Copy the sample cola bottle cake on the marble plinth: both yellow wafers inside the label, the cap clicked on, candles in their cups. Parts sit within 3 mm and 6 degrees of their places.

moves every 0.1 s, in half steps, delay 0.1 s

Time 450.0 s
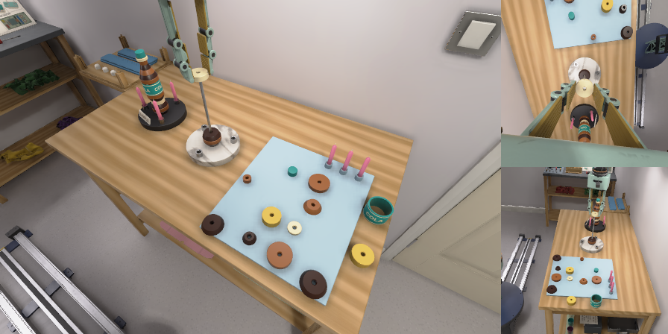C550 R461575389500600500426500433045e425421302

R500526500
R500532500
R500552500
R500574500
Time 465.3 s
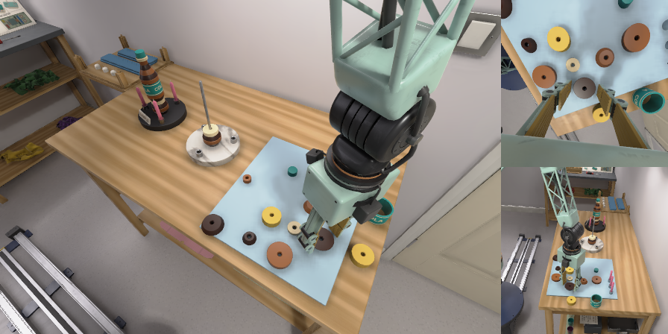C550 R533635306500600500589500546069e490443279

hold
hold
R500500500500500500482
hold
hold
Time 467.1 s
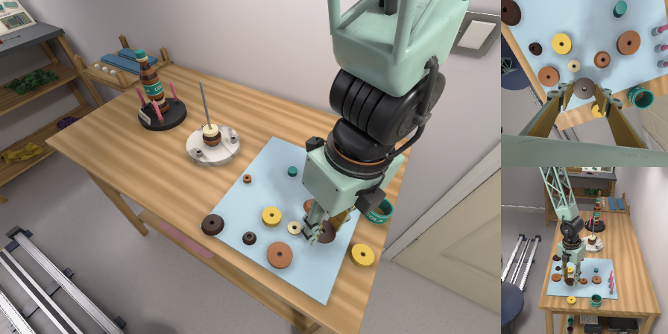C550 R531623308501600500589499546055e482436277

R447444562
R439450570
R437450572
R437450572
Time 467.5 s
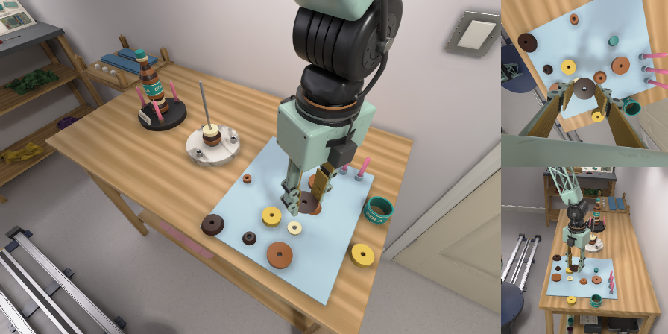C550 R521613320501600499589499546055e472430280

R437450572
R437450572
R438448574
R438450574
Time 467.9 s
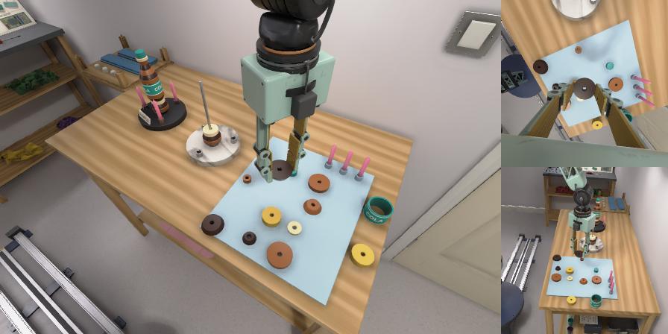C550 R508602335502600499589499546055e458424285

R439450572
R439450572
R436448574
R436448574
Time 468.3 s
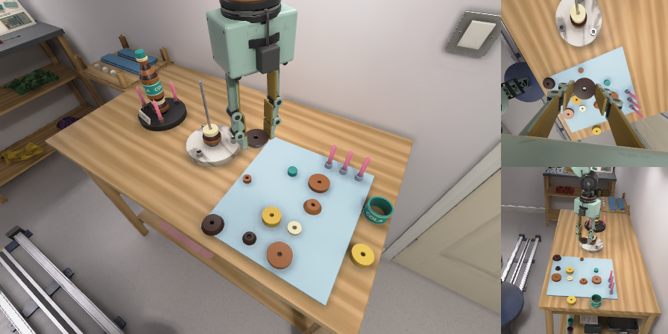C550 R493590353501600499589499546055e443419289

R439448572
R439450572
R436450574
R436454576
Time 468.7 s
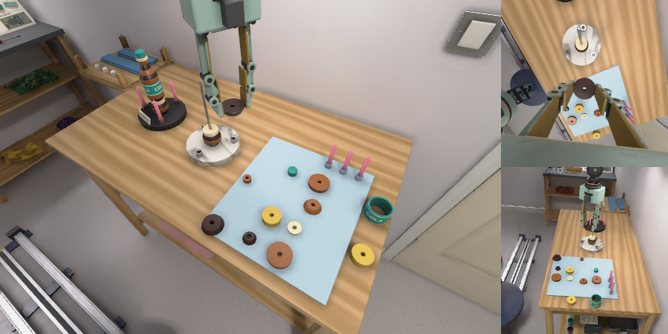C550 R480579368501600499589499546055e433417292

R436462576
R436476576
R439490572
R450504559
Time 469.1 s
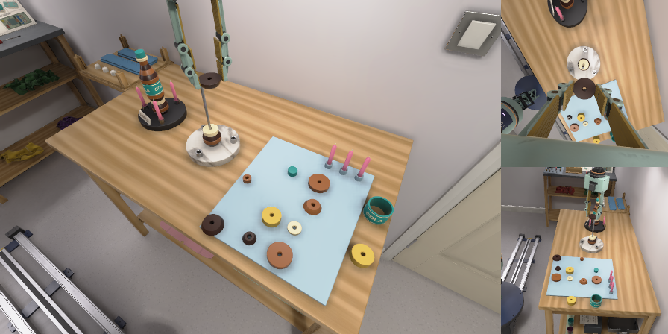C550 R468573382501600499589499546055e428418296

R464510541
R483508523
hold
hold
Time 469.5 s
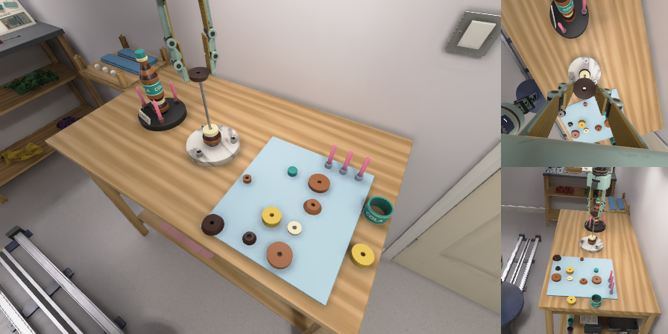C550 R461574389501600499589500546055e424421302

hold
hold
R500508500
R500518500
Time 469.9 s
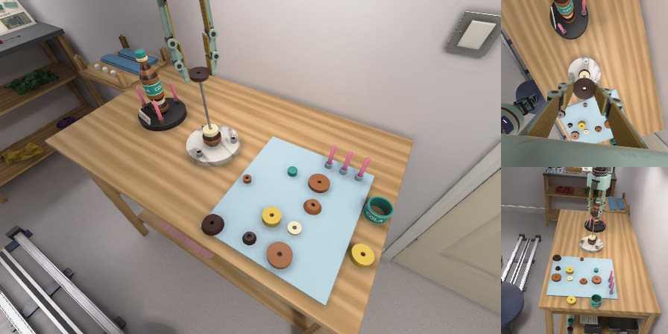C550 R462575389500600500589500546055e425420301

R500524500
R500528500
R500546500
R500568500
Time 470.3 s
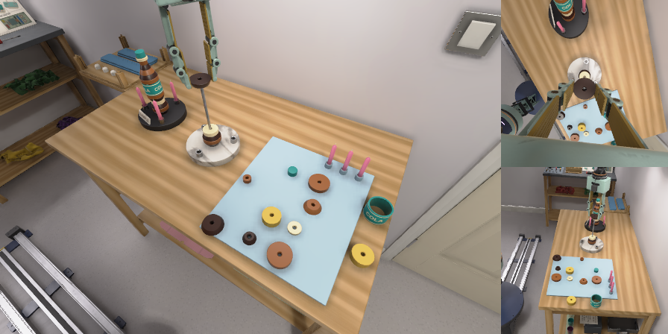C550 R462582389500600500589500546055e426423305

R500584500
R500590500
R500596500
R500594500
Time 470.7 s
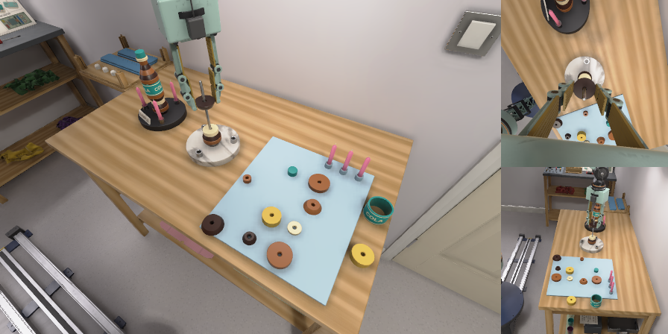C550 R462601389500600499589501546055e430431314

R500584498
R500568498
R500546500
R500526500
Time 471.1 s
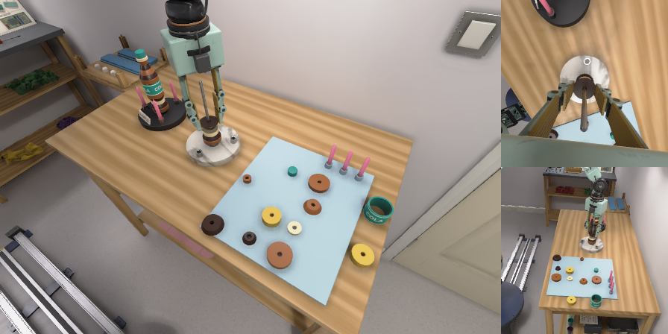C550 R462615389500600500589500546055e433437320

R500512500
hold
hold
R500500500500500500515
hold
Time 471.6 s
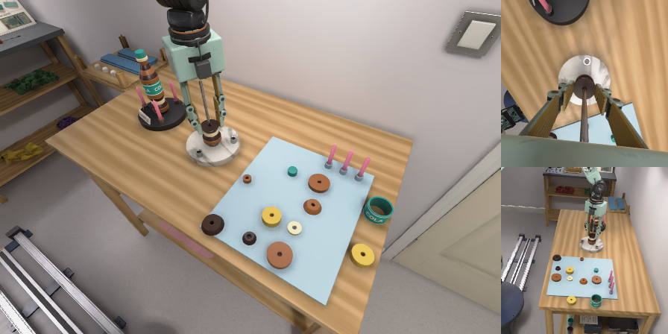C550 R462617389500600500589500546055e433439322

hold
hold
hold
hold
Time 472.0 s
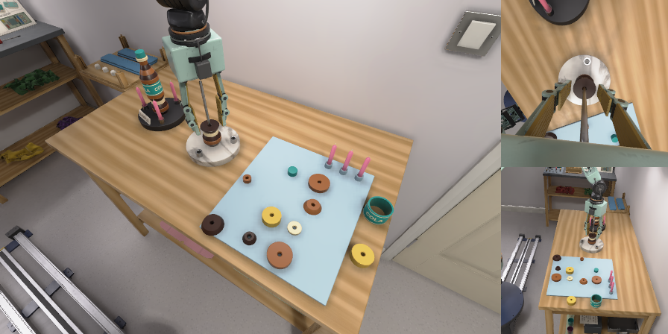C550 R462617389500600500589500546070e433439322

R511490480
R522478458
R536474432
R543482415
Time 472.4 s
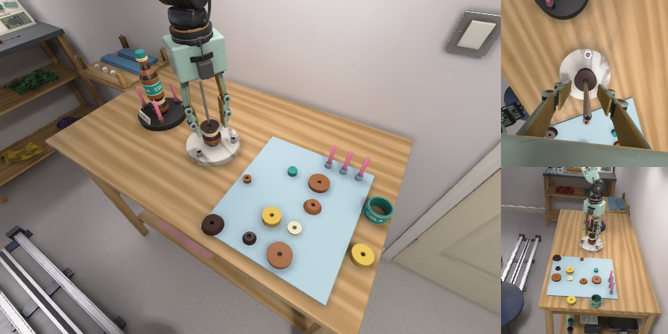C550 R465614383500600500589500546070e434437319

R550498405
R551508401
R550516403
R551518401
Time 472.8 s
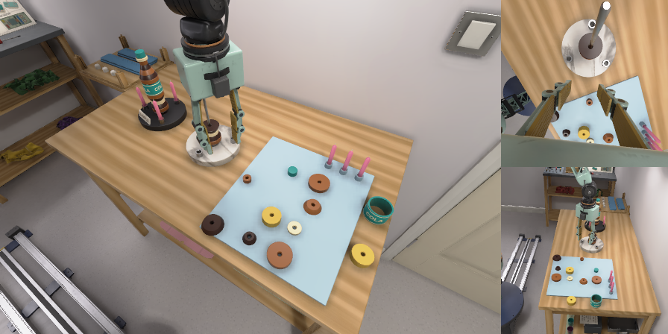C550 R475614364500600501589500546070e441431308

R549518400
R551518401
R551516401
R551518401
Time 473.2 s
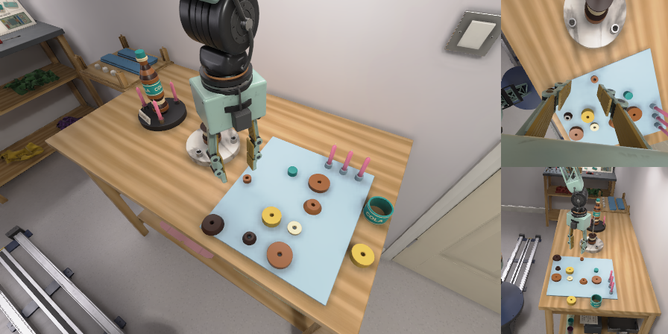C550 R487618340499600502589500546070e454429296

R549518400
R551518401
R551518401
R551518401
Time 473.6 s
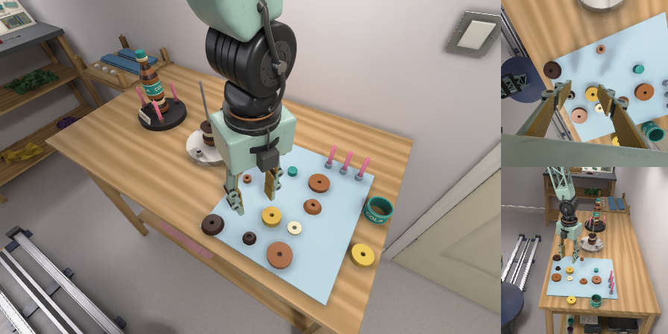C550 R497622319499600502589500546070e465428286

R550516403
R545516408
R536514428
R527510451
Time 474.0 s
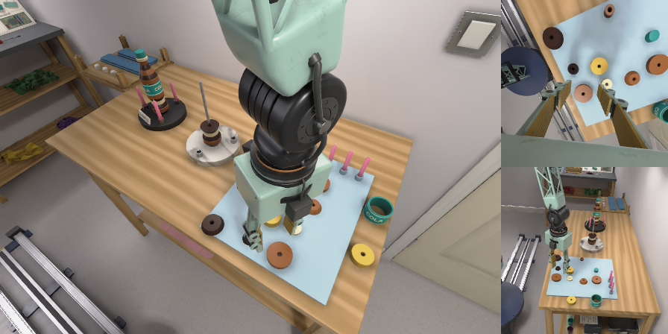C550 R507625300499600502589500546070e475430276

R514504474
R504502491
hold
hold
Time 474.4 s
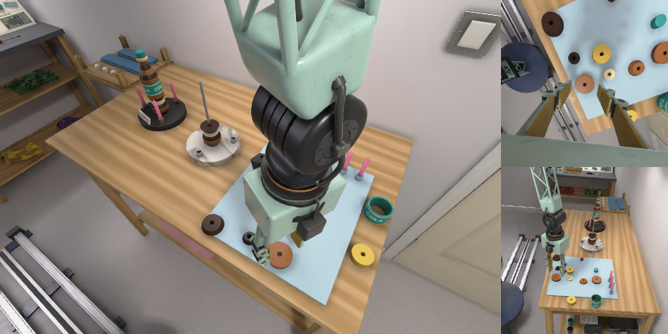C550 R508626296500600501589500546070e476430274

hold
R500514500
R500528500
R502538502
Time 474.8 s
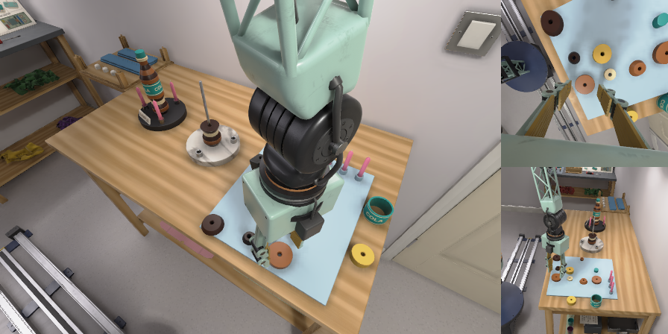C550 R508628296500600500589500546070e477431275

R500534502
R500526500
R500518500
R500510500
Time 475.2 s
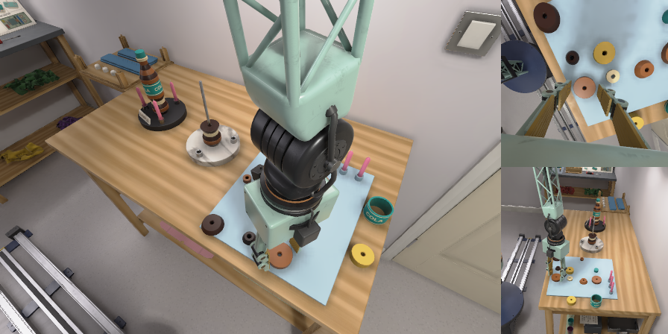C550 R508635297500600500589500546070e482436279

hold
hold
hold
R500500500500500500481
hold
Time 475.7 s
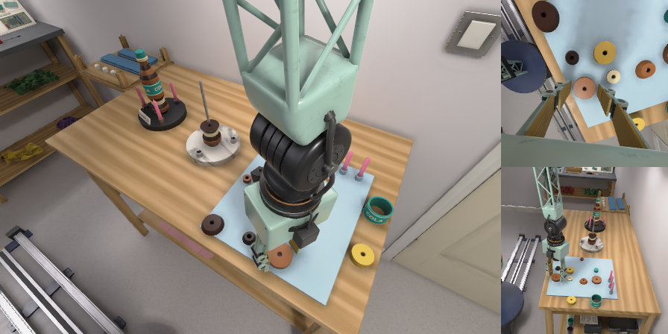C550 R508635297500600500589500546070e482437279

hold
hold
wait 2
R500500500500500500491
hold
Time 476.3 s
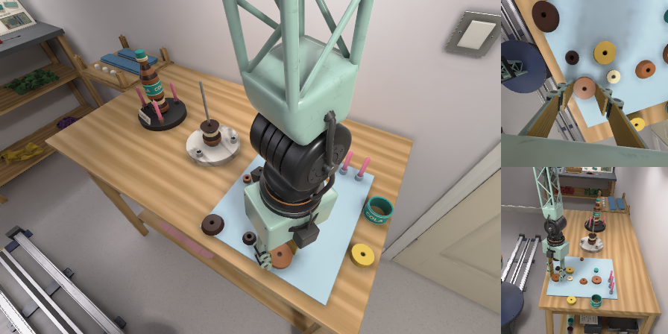C550 R508635297500600500589500546057e482437279

hold
R500476500
R500450502
R491430514
R482432535
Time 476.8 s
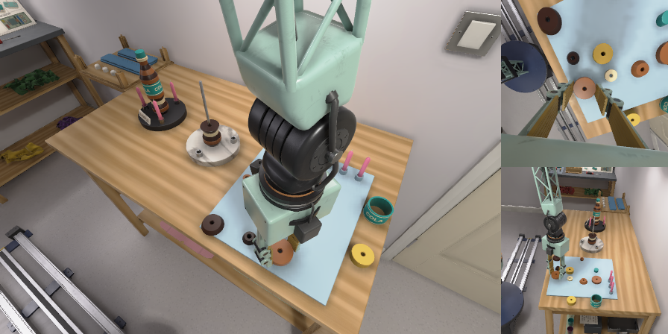C550 R508628297501600500589499546057e479433277

R470436559
R462440578
R458444587
R454444588
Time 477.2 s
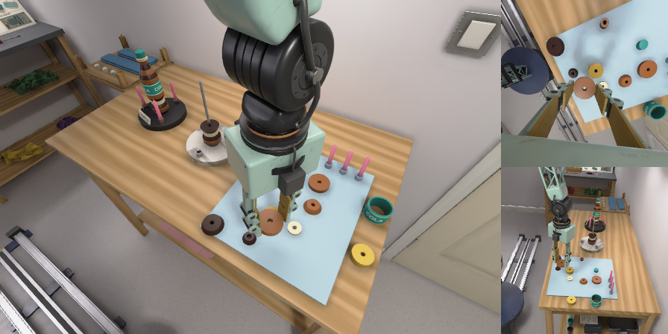C550 R502615310501600499589499546057e464424278

R454442588
R454444588
R456444589
R456444589
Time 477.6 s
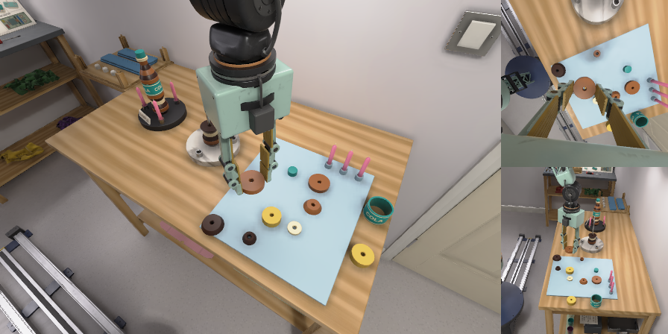C550 R492603328501600499589499546057e450419282

R456444589
R456444589
R456444589
R456444589
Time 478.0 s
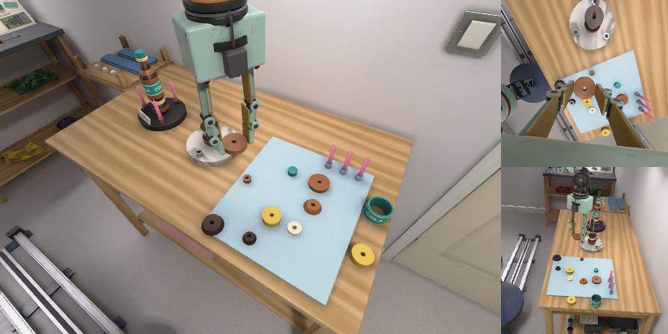C550 R482589349501600499589499546057e437415286

R456444589
R456444589
R453448590
R453456592
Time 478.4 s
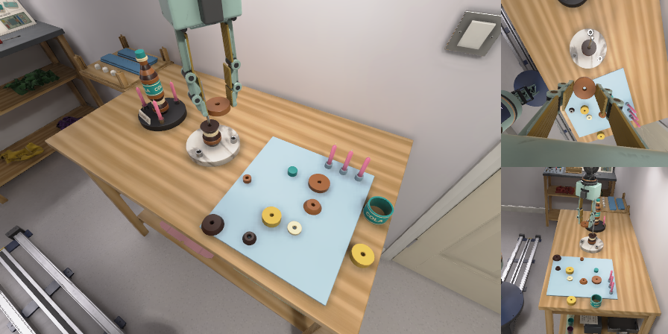C550 R473577367501600499589500546057e429415290

R452474594
R455490592
R463506576
R474510554
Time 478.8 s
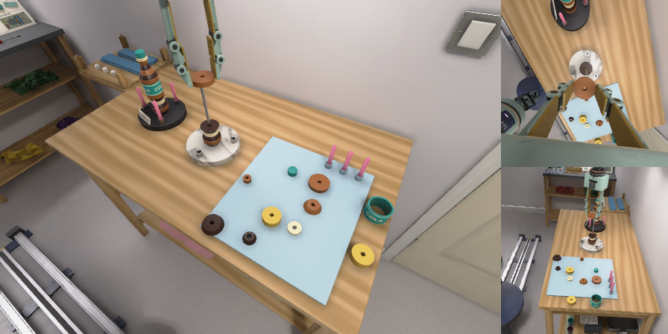C550 R463573385501600498589500546057e425419299

R488508528
R498504510
hold
hold
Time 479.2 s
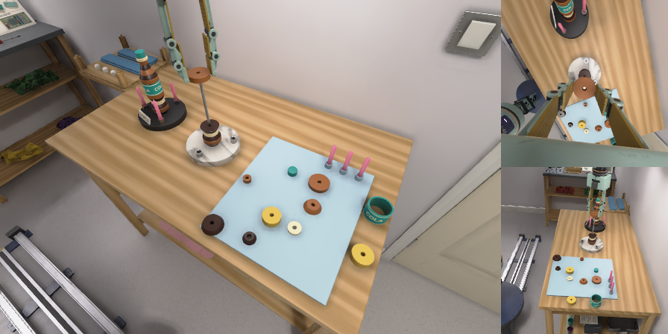C550 R462574389500600500589500546057e425421302

hold
hold
R500508500
R500516500
R500522500
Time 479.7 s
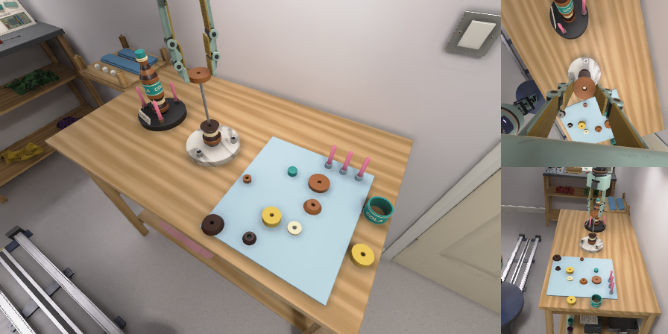C550 R462575389500600500589500546057e425420301

R500524500
R500540500
R500560498
R500576500
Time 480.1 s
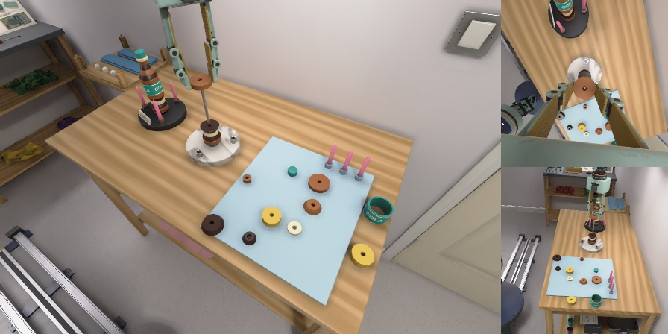C550 R462583389500600500589500546057e427424306

R500584500
R500592500
R500590498
R500578498
